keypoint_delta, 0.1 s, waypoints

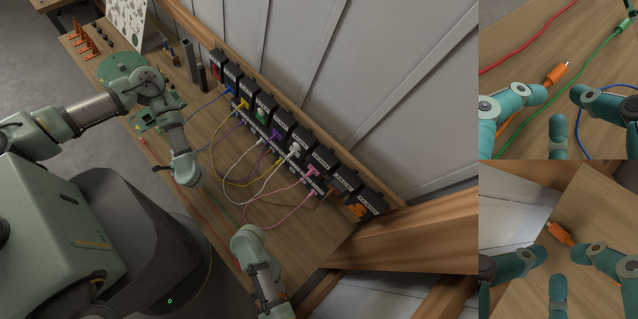R 131 829 -56, 40 80 -44, -53 60 60, 24, tips 0 -20 146, 18 10 147, -18 10 147. L -220 836 365, -38 77 51, -48 -63 61, 24, tips 0 20 147, 17 -10 147, -17 -10 147. Base. Camera 894, 2 91 41, 100 -2 0

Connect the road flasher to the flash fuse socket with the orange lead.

R504523499499494492506492485t500500500i500500500m500500500 L502512506488495498494502494t500500500i500500500m500500500 B501500500
